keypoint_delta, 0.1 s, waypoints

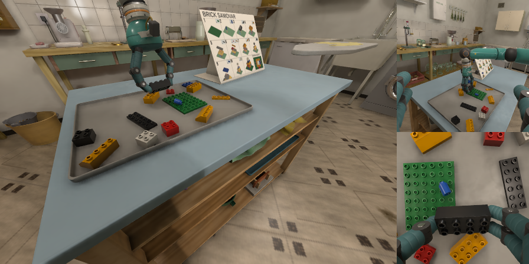R -119 129 401, 18 97 -18, -73 1 -68, 58, tips 0 -37 145, 12 37 146, -12 37 146. L -319 -154 -21, 29 7 95, 96 -4 -29, 126, tips 0 75 145, 12 -74 147, -12 -74 147. Base. Head -46 38. Camera 982, 0 61 79, 100 0 0

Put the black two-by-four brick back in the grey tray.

R469496476467507515488507535t500523495i500480496m500480496 L500500500500499499501500500 B500500500 E503498
